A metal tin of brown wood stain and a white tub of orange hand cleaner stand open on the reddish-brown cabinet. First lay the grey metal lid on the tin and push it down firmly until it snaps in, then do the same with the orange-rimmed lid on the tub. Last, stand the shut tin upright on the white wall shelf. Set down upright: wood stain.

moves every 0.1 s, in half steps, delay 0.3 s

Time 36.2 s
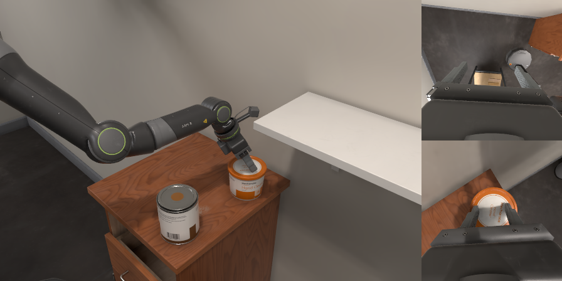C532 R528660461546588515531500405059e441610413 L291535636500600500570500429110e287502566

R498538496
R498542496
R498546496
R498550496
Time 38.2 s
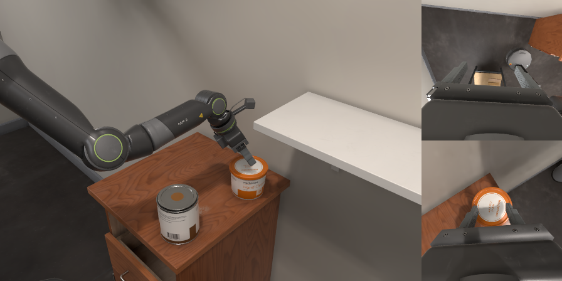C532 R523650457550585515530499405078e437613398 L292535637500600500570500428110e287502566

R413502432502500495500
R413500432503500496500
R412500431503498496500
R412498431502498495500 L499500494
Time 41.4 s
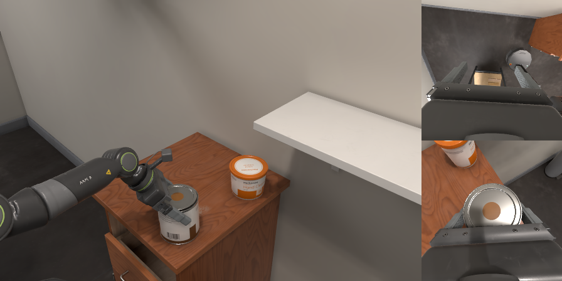C532 R481664420559578519531500405109e402611353 L291535636500600500570500429110e288502567

hold
hold
hold
hold
R500498500
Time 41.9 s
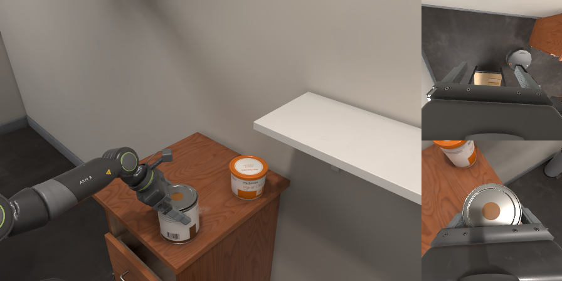C532 R481664420559578519530500405105e402612354 L291535636500600500570500429110e288502567

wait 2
R504472503
R509444509
R525418526
R537406537501498497500
R547404548
R552410552
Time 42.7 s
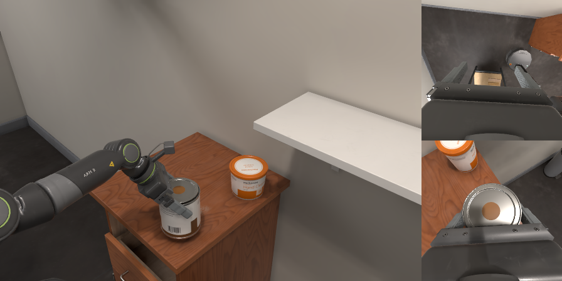C532 R484656422558579518530500405105e409607352 L292535636500600500570500429110e288502567

R554414551
R554414551
R553414549501498497500
R553414549
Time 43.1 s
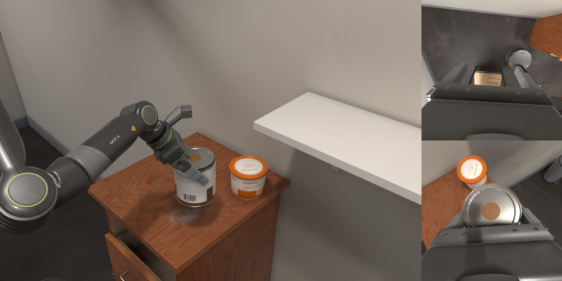C532 R495637433558579519531500405105e425602360 L292535636500600500570500429110e288502566

R551414550
R551414550
R551414550
R551414550502498499500
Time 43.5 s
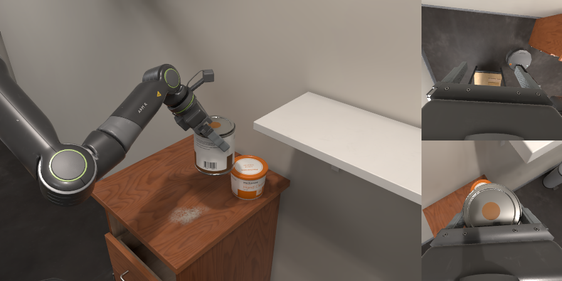C532 R508620444558579519531500405105e439599374 L292535636500600500570500429110e287502566

R549412551
R547410548
R539404541
R533398528501498497500
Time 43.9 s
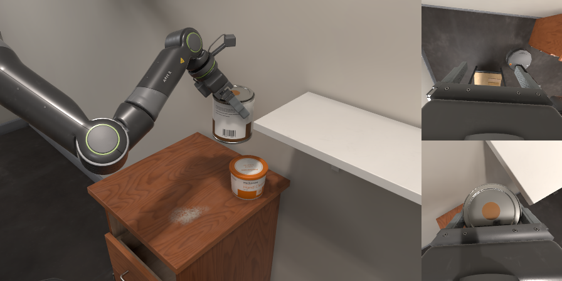C532 R519606454558579520532500405105e448596387 L292535637500600500570500429110e287502566

R534404496
R542422460
R555452433
R567480420499500498500
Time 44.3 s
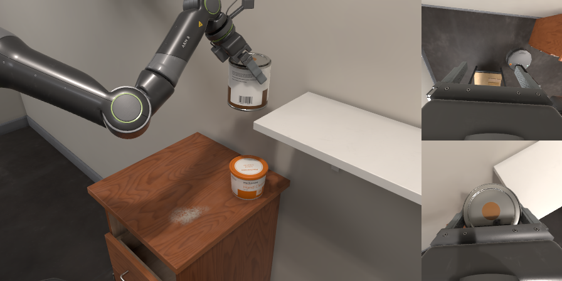C532 R530585462558579521533500406105e458583404 L292535637500600500570500429110e287502566

R572494417
R571496420
R566498427
R556502435
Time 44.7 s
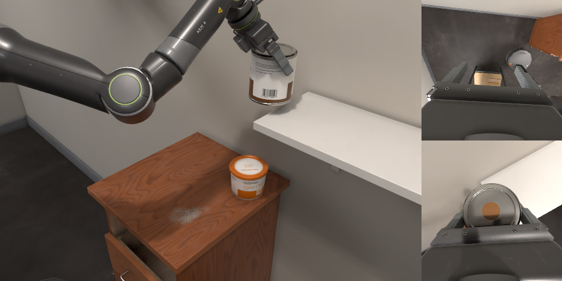C532 R545580446558579521534500406105e461573398 L292535636500600500570500429110e287502566

R535510455
R514516475
R502510490500498500500
hold
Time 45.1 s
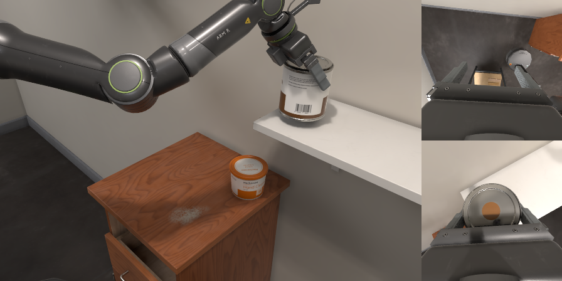C532 R558582433558579520533500406105e462568397 L292535636500600500570500429110e287502566

hold
hold
hold
hold
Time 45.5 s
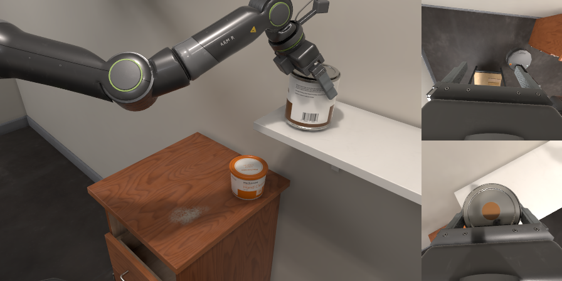C532 R560585431557579521534500406105e462567398 L292535636500600500570500429110e287502566

R490490498501500497500
R487488500
hold
R490488498
hold
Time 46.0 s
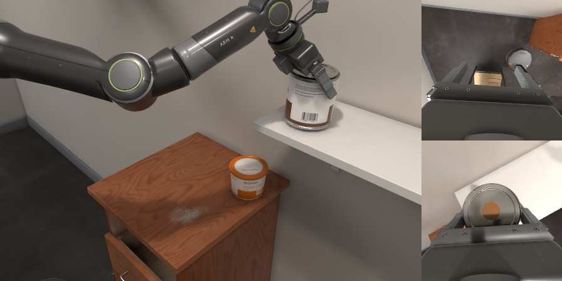C532 R559585431558579521534500406105e462568397 L292535636500600500570500429110e287502566

hold
hold
R493494499
R491500500
R491502500
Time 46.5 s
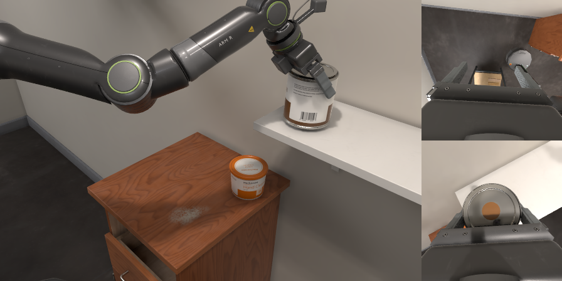C532 R559585431558579521534500406105e462568397 L292535636500600500570500429110e287502566

R493502499
R492502497
R491502500
R493490499
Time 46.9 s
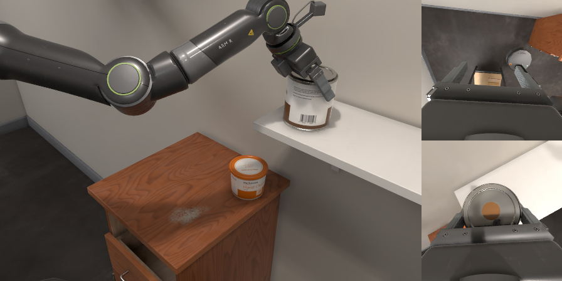C532 R559587431558579521534500406105e461569396 L292535636500600500570500429110e287502566

hold
hold
hold
hold
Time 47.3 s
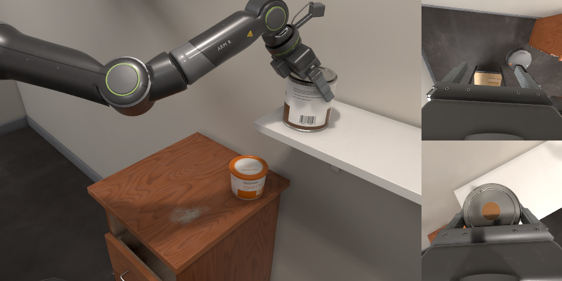C532 R559587431558579521534500406105e461569396 L292535636500600500570500429110e287502566

hold
R493496499500500500510
hold
hold
hold
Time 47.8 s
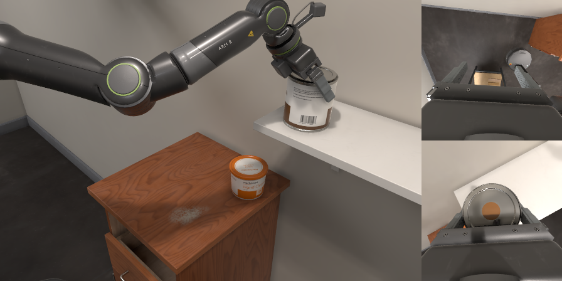C532 R559587431558579521534500406105e461569396 L292535636500600500570500429110e287502566

hold
hold
R491494496
R478476491
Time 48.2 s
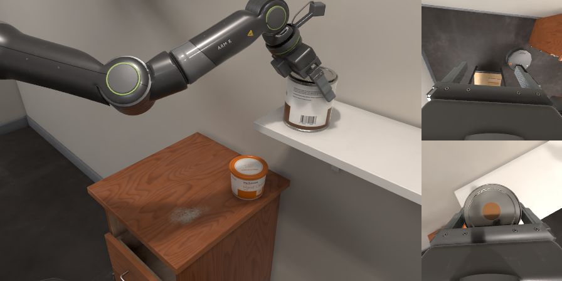C532 R559586431558578521534500406110e461569397 L292535636500600500570500429110e287502566

R465456484
R454442481
R444438484
R435446491
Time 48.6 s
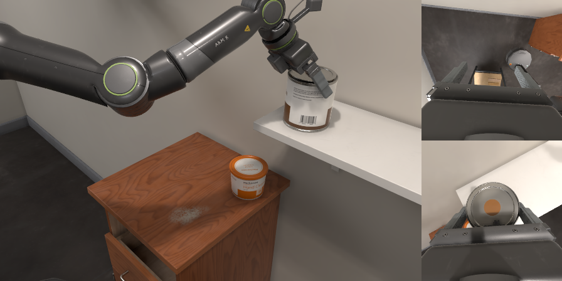C532 R555581430558579521534500406110e461568392 L292535637500600500570500429110e287502566

R427462498
R422478507
R425490512
R440496511
